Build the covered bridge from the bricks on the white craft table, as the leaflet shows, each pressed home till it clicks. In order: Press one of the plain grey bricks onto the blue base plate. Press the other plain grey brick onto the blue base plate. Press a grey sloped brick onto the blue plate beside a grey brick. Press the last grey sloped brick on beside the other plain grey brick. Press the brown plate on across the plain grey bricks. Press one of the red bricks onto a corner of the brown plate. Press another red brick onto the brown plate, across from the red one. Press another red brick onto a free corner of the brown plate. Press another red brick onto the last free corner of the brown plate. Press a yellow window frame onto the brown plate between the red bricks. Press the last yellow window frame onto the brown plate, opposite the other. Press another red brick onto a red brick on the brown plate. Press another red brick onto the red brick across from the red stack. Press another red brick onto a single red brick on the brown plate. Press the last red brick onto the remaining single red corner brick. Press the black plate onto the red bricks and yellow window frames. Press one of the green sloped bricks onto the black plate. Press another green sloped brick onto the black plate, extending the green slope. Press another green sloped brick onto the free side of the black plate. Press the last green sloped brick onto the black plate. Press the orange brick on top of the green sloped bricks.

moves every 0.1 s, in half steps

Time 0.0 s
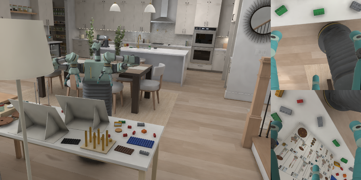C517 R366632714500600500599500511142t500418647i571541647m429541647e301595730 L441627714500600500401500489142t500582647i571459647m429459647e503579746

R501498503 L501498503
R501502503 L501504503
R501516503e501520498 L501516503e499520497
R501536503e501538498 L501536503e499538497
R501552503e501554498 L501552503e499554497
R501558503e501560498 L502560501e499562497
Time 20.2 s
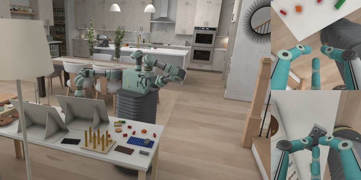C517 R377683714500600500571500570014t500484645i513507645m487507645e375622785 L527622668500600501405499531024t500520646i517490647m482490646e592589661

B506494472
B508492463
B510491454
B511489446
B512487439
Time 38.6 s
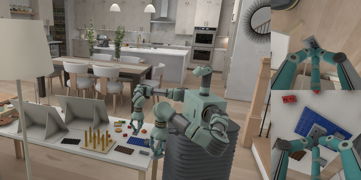C517 R510682596500600500595500469015t500484645i513507645m487507645e519626666 L533654484500600500550500413000t500507647i506495647m494495647e591618451

hold
hold
hold
hold
hold
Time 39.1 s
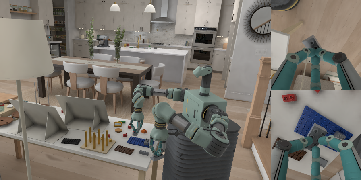C517 R510683595500600500595500469015t500484645i513507645m487507645e519627665 L533655483500600500550500414000t500507647i506495647m494495647e591619451

R497524505
R492550505
R491566506
R491560506
R494542506
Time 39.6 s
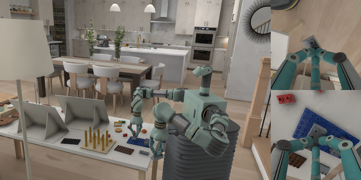C517 R508692596500600500595500469015t500484645i513507645m487507645e519632665 L533655483500600500550500414000t500507647i506495647m494495647e591619451

R498524503
hold
hold
hold
hold
R501504503498502499500
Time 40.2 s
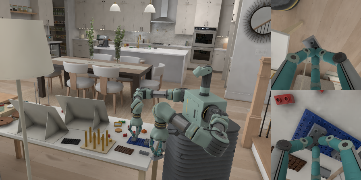C517 R508694596500600500595500469015t500484645i513507645m487507645e519634666 L533655483500600500550500414000t500507647i506495647m494495647e591619451

R501510503
R502514501499502497500
R501512498
hold
hold
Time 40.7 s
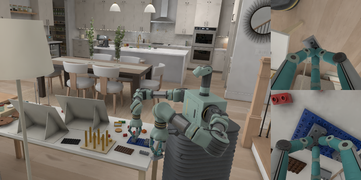C517 R508696596501600500595499468015t500484645i513507645m487507645e519635665 L533655483500600500550500414000t500507647i506495647m494495647e591619451

hold
R502506501t500505498i494497497m506497497
R501514503498500499500t500506498i492496496m507496496
R501520503498500496500
R501526503
R501530503499500494500
R501532503499500494500
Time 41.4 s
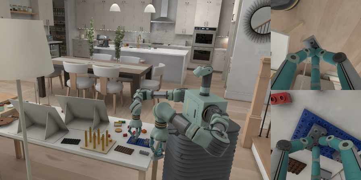C517 R508697596503600499595497468015t500484645i513508645m487508644e520636666 L533655483500600500550500414000t500507647i506495647m494495647e591619451

R501532503499500494500
R502534501
hold
hold
R503526502
R504516500502500501500
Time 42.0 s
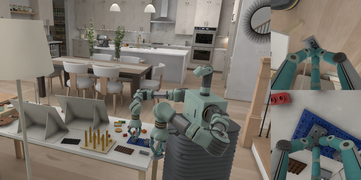C517 R507698596504600498594495467015t500485645i514508644m487508644e520637666 L533655483500600500550500414000t500507647i506495647m494495647e591619451

R504508500502500504500
R504500500503500507500
R504498500
hold
hold
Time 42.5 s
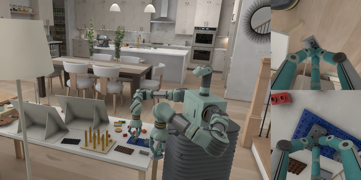C517 R508697596501600500595498467015t500484645i513507645m487508644e519636665 L533655483500600500550500414000t500507647i506495647m494495647e591619451

hold
Ri492496497m507496497
R503498502t500504498i495498498m504498498
Rt500499500i500501501m500500501
R502494501500498500500t500497501i503503502m496502502
R505478496500496500500t500496501i504503502m495503502
R507464488499490502500
R516456466501470503500
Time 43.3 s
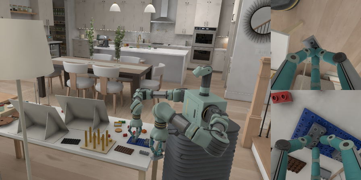C517 R508695595501600500595499469023t500480646i516510647m483509646e519635665 L533655483500600500550500414000t500507647i506495647m494495647e591619451

R525460445501448503500m500501500 L502498501
R530470429501426503500
R531476423499414502500
R532482426500406500500t500501500
R530486429500402500500
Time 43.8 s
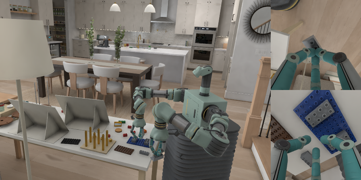C517 R513690583500600500599500514024t500480647i517510647m483510647e516628653 L533655483500600500550500414000t500507647i506495647m494495647e591619451

R530488432500402500500
R530490432498402499500
R531488427498402499500
R532490426498402499500
R533492424500410500500
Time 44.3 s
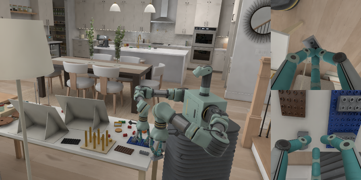C517 R519688569501600500570500572023t500481647i517510647m483510647e516622639 L533655483500600500550500414000t500507647i506495647m494495647e591619451

R531498427500422500500
R527514441500444500500
R519526458499464502500
R511524479
hold
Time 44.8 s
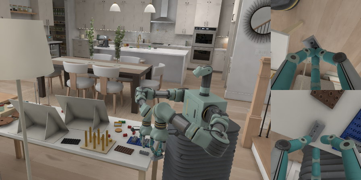C517 R523690558500600500539499592023t500481647i517510647m483510647e517622627 L533655483500600500550500414000t500507647i506495647m494495647e591619451

R503506499
hold
hold
hold
R501514503t500502500i498499500m502498500
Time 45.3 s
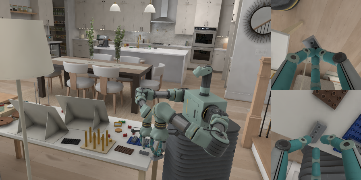C517 R523692557500600500538500593023t500481647i517510647m483510647e517623626 L533655483500600500550500414000t500507647i506495647m494495647e591619451

R500528504500502500500t500503499i495497498m504497498
R500538504t500502500i498499500m502498500
R501536503t500503499i497498499m503498499
R501526503t500500501i501500501m500500501
hold
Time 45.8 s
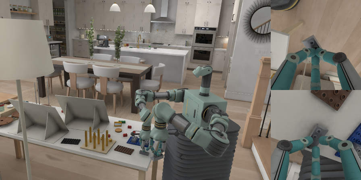C517 R523698557500600500538500592016t500484646i514508646m486508646e517627626 L533655483500600500550500414000t500507647i506495647m494495647e591619451

hold
hold
hold
Rt500505500i496498500m504498500
Rt500506500i495498500
Rt500506500i495497500m505497500
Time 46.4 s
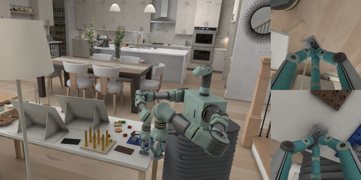C517 R523699557500600500538500592010t500488647i511507647m488507647e517627626 L533655483500600500550500414000t500507647i506495647m494495647e591619451

Rt500506500i495497500m505497500
Rt500506500i495497500m505497500
Rt500506500i495497500m505497500
Rt500502499i498499499m502499499
Rt500505497i494496496m506496496
Rt500508495i490494493m510494493
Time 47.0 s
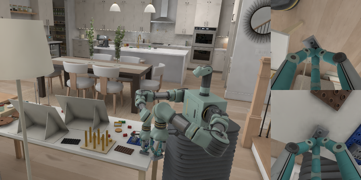C517 R523698557500600500538500592000t500493647i506505647m493505647e517627626 L533655483500600500550500414000t500507647i506495647m494495647e591619451

Rt500511494i487492492m513492492
R503494502 L502498508500502500500
R504472509 L504508540500516500500
R505444519 L505518580500534500500
R506412551 L506530624500560500500
R511390585e497434581 L507538650500580500500
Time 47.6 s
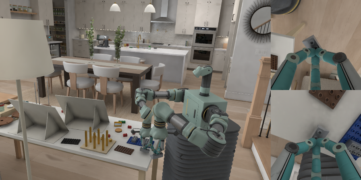C517 R523692559500600500538500592000t500493647i506505647m494505647e516623629 L533658492500600500538500407000t500507647i506495647m494495647e587620453

R515380613 L508542660500596500500
R519376626 L508542655500604500500
R519378634 L509538649500606500500
R521378635501500498500 L508538639500608500500
R521380637 L508536636501608498500
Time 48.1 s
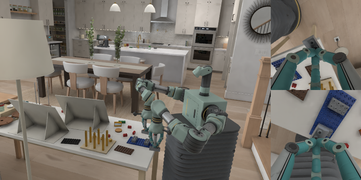C517 R526669583500600500538500592000t500493647i506505647m494505647e518608652 L534666521500600499472499404000t500507647i506495647m494495647e570623464

R523380638 L507536634501608498500
R522380640 L507534634503608499500
R522380640 L508534632502608501500
R520380639 L507536634502608501500
R521382637 L508538636502608501500
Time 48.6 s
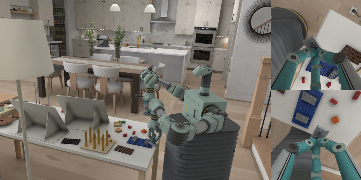C517 R529649607500600500538500592000t500493647i506505647m494505647e531595679 L535673544500600500419500441000t500507647i505495647m494495647e554624480

R521382637 L508542643500606500500
R522384633 L508544651500606500500
R520394620 L509548653500598500500
R519410603 L509550649502586501500
R514438569 L508550620502564501500e466530613
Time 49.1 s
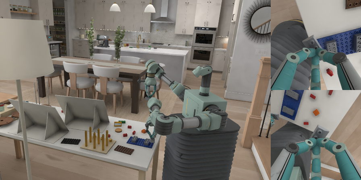C517 R533626635500600499538500592000t500493647i506505647m494505647e549587699 L536682575500600499401500513000t500507647i505495647m494495647e541625506

L506548586502542501500
L504536547
L501522522502510501500
hold
R504496498500500500500
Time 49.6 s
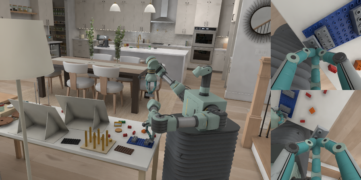C517 R533622639501600500538500592000t500493647i506505647m494505647e553586702 L536689587500600500405500531000t500507647i505495647m494495647e539630517

hold
hold
R501498498
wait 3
R502498497 L504498498
R503498495 L503498495
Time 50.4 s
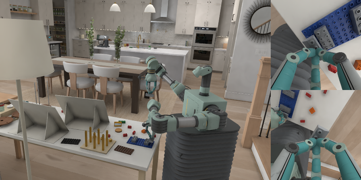C517 R533622639501600500538500592000t500493647i506505647m494505647e553586702 L536690587500600500405500531000t500507647i505495647m494495647e539630517

hold
L503498495
hold
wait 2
L501506498
L501514498
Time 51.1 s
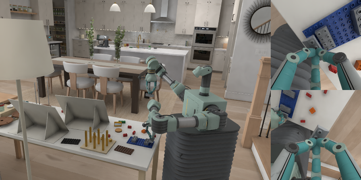C517 R533622639501600500538500592000t500493647i506505647m494505647e553586702 L536690586500600500405500531000t500507647i505495647m494495647e539630516

L501524498
L501526498
L499524497
L498520499
L500514500
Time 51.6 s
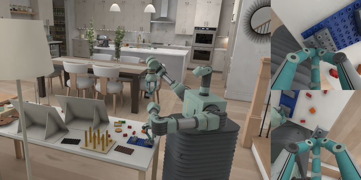C517 R533622639501600500538500592000t500493647i506505647m494505647e553586702 L536695586500600500405500531000t500507647i505495647m494495647e539634516

L502510501
hold
hold
hold
L503506499
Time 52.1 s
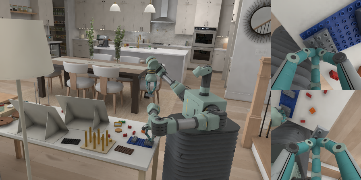C517 R533622639501600500538500592000t500493647i506505647m494505647e553586702 L536696586500600500405500531000t500507647i505495647m494495647e539635517

L503514499
L503522499
L504528498
L506532499
L506536499
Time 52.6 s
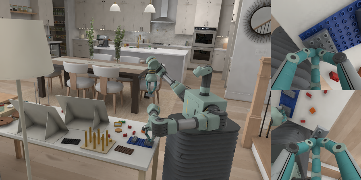C517 R534622639500600500538500592000t500493647i506505647m494505647e553586702 L536697587499600500405499531000t500506647i505495647m494495647e539635517

L506536499
L507538497
Lm510508493
hold
L506528499
L504518498
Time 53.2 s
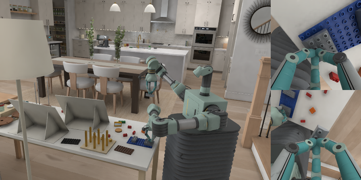C517 R534622639501600500538500592000t500493647i506505647m494505647e553586702 L536698587498600500405498531000t500506646i505494646m494494646e539636517

L504508498
L503498499
L503496499
hold
hold
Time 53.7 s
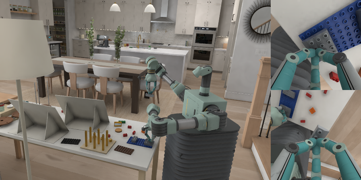C517 R533622639501600500538500592000t500493647i506505647m494505647e553586702 L536697587500600500405500531000t500506647i505495647m493494646e539635517

R504496498
Lt500492496i491508494m509507495
Lt500493496i492507495m507506495
Li493506495
Lt500497498i497504497m504504497
Lt500505499i504500499m497500499
L501496498t500510500i509497500m493497500
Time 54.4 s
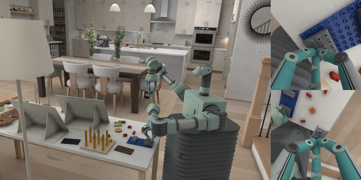C517 R533622639501600500538500592000t500493647i506505647m494505647e553586702 L536697587500600500405500531002t500509646i507495646m492495646e539635517

L501492498i508496500m493496500
L496478495m495497501
L483464490t500503500
L452460475500502500500
L419466460500504500500
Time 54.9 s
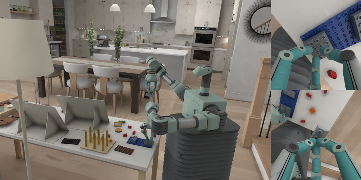C517 R533622639501600500538500592000t500493647i506505647m494505647e553586702 L532693585500600500405500532017t500517646i514491646m486492646e539632516

L387476443500508500500m499500500
L365484433502510501500
L355490427502510501500
L350494427502510501500e500490496
L360500430
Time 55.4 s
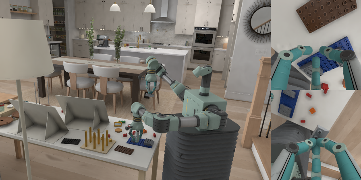C517 R533622639501600500538500592000t500493647i506505647m494505647e553586702 L506691572501600500407500537018t500517646i514491646m485492646e540626511

L374506437500508500500
L405520451
L438530467
L469528481
L487518490
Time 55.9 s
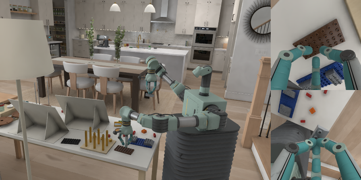C517 R533622639501600500538500592000t500493647i506505647m494505647e553586702 L490695565501600500408501540018t500517646i514491646m485492646e539628514

hold
hold
hold
L502514501501500503500t500502500i503499500m498498500
L502530501
L502540501t500502500m498499500
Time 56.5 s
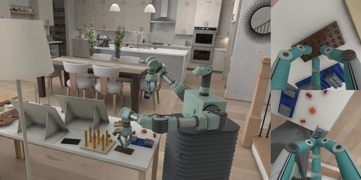C517 R533622639501600500538500592000t500493647i506505647m494505647e553586702 L489697565500600500408500540021t500519646i516491646m484490646e539630515

L502540501499500502500
L502526501
hold
hold
hold
hold
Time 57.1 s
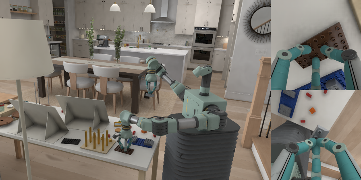C517 R534622639501600500538500592000t500493647i506505647m494505647e553586702 L489702565499600500408499540023t500520646i517490646m484490646e539633515

Rt500512494i487491492m513491492 Li497501500m502502500
Rt500513493i486491491m514491491 Lt500498499i497502499m503502499
Lt500495498i494504497m506504497
hold
Lt500496499i495503498
